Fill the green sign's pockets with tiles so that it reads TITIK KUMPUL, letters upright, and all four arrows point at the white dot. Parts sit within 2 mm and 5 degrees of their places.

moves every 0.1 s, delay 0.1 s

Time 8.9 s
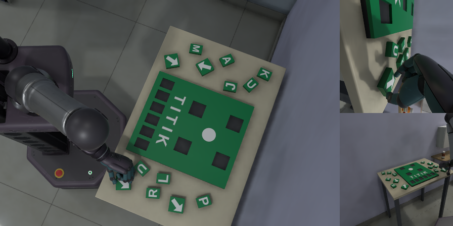C577 R458842271500570429600500500023t515519624i515570625m506543574r490541566l479539559e452719293

Rt500505500i500495500
Rt500505500i500495500
Rt500502500i500497500
R499499500502500500500t500487500i500519500
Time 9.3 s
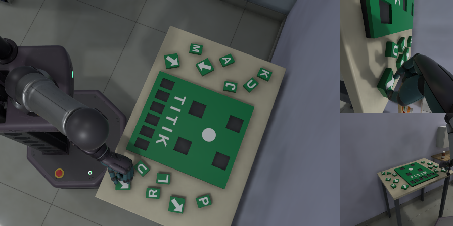C577 R458842271500570429600500500016t515523625i515565626m506543575r490541566l479539559e452719293

R499497500504500500500t500476499i500531498
R498496500507500500500t500483500i501531497
R498495500507500500500t500493500i500511499
R498496500506500500500i500497501
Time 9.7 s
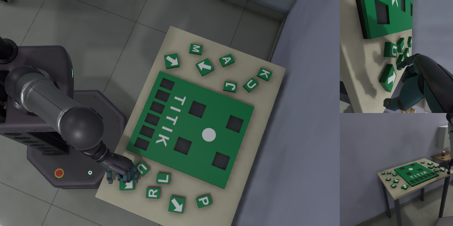C577 R458841271500574433600500500051t515504625i516596624m506543575r490541566l479539559e449717293

R498497500t500501500i499493502
Ri500495501
hold
Ri500499500
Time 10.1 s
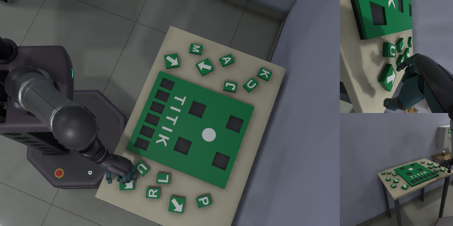C577 R457841271500577436600500500047t515504625i515589626m506543575r490541566l479539559e446713293

hold
R502498500
R507497500499499500500
R509497500
R509500500499498500500
R506502500
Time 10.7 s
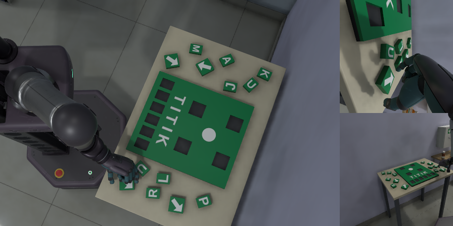C577 R460840271501576435600500501047t515504625i515589626m506543575r490541566l479539559e446712295

hold
hold
R499500500499500499500
hold
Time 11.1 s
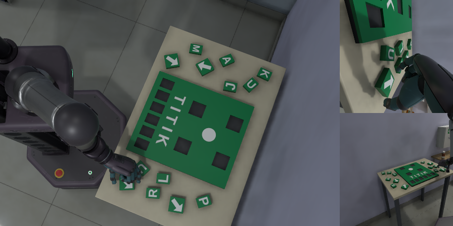C577 R461841271501576435600500502047t515504625i515589626m506543575r490541566l479539559e447713295

hold
R499499500500500500500
hold
hold
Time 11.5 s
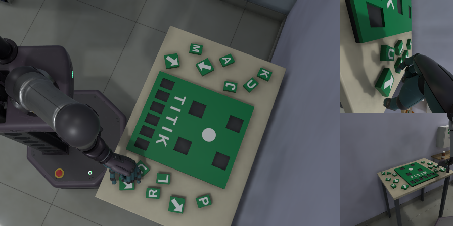C577 R461841271502575434600500502047t515504625i515589626m506543575r490541566l479539559e447714295

R499501500
R499506500t500504500i500496500
R499510500
R500511500i500496500
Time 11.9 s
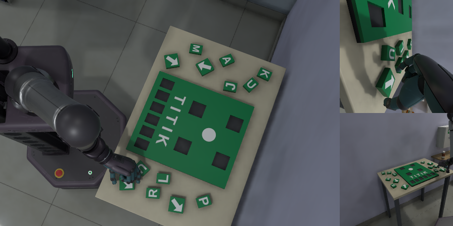C577 R461842271502576434600500502044t515506625i515587626m506543575r490541566l479539559e448714294

R500508500t500503500i500496500
Rt500503500i500496500
Rt500503500i500496500
Rt500503500i500496500
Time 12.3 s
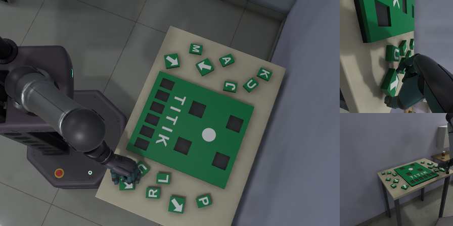C577 R461845271502576435600500502038t515510625i515582626m506543575r490541566l479539559e450718293

Rt500503500i500495500
Rt500503500i500495500
Rt500504500i500495500
Rt500503500m500500499
R499499500t501508499i501492499m500500497r500500498l500500498
R499494500t501514498i501486497r500500497
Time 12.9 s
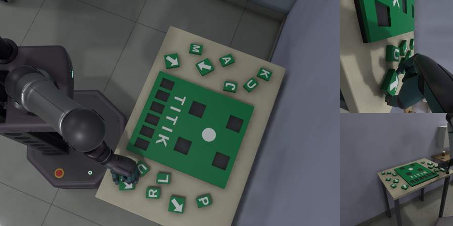C577 R461845271502576434600500502033t515513625i515577626m506543574r490541566l479539559e450718293

R499488501500499500500t501514498m500500497l501500497
R503482504500496500500t500516498i501484497m500500497r500500497
R508479507500492500500m500500497r500500497l501501498
R516479512500486500500m500500497r500500497l500500498e481475511
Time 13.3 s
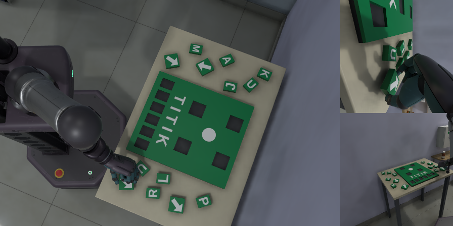C577 R461841271502576435600500503031t515514624i515576625m506543570r490541563l479539556e448714294

R521482516500481500500t501516498m500500497r500500497l500500498
R527486520500478500500
R531490522500477500500m500500497r500501497l500501498
R535493524500477500500
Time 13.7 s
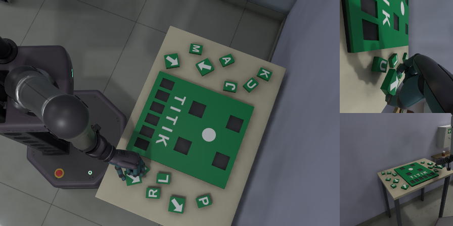C577 R469835276515575436597500523031t515514624i514575625m506543567r491540559l479540554e442706298

R536496524501477500500
R536497525501477500500m500501498r499501498l500501498
R535499525501477500500
R535500524500477499500
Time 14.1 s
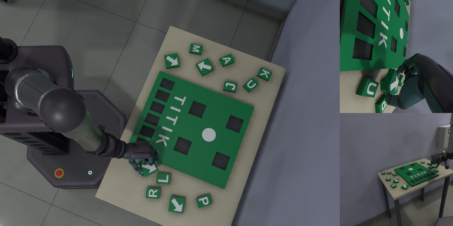C577 R483833285532576443587500549031t515514624i514575625m506544564r490542557l479541552e441704301

R535501524500477499500
R536502524500477500500
R536502523500477500500
R533503522501478500500
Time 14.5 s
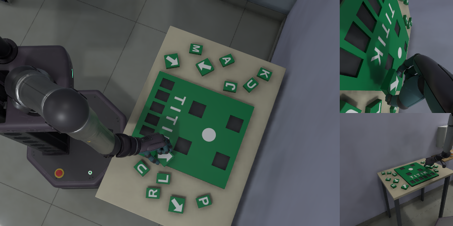C577 R496834293547576454570500572032t515514624i514575625m506544563r490542556l478542551e443706301

R529504520501478500500
R523508516501480500500
R518511511500483500500
R510513507500489500500
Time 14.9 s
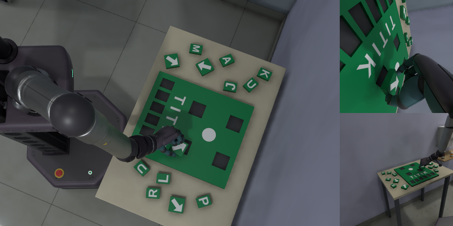C577 R507835300556576467551500586032t515514624i514575625m506544563r490542556l478542551e446709299

R505512503
Rt500516498m500501500r500501500
R499503500
R499500500500500499500
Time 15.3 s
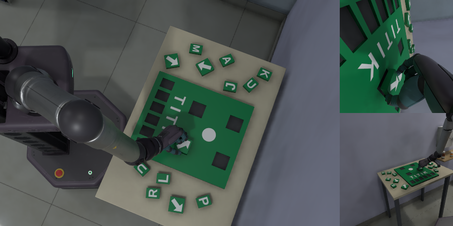C577 R511840303560576474540500592032t515514624i514575625m506545563r490542556l478542551e449714297

hold
hold
R498501500
R498502500
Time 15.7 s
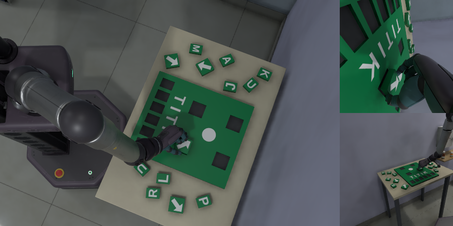C577 R511840303560576474540500592032t515514624i514575625m506545563r490543556l478542551e449714297

R498504500500499500500
R499504500
R500504500
hold
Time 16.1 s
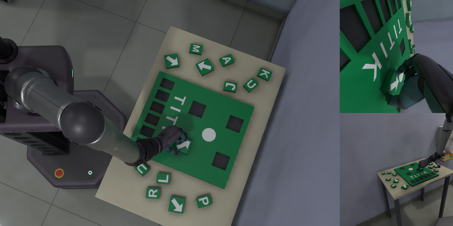C577 R510841303560576475539500592032t515514624i514575625m506545563r490543556l478542551e450715296

R500502500
R499502500e500503496
R499502500e499503496
hold
